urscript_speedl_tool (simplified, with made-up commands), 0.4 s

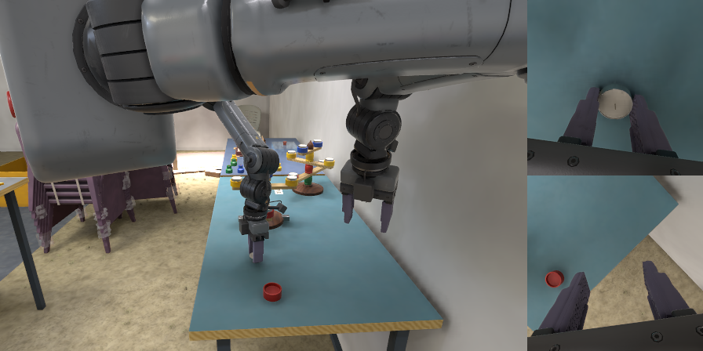R 212 283 553, 14 97 22, 86 0 -52, 62. L -19 514 778, 0 100 0, 32 0 -95, 37. Base. Camera 1336, 0 33 95, 100 -1 0

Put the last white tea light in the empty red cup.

right: speedl(in_tool([0.000, 0.000, 0.000, 0.00, 0.00, 0.00]), a=5)
right: rq_move(87)
left: speedl(in_tool([-0.006, 0.061, -0.102, 0.00, 0.00, 0.11]), a=5)
left: rq_move(165)
set_base([0.000, 0.000, 0.000])
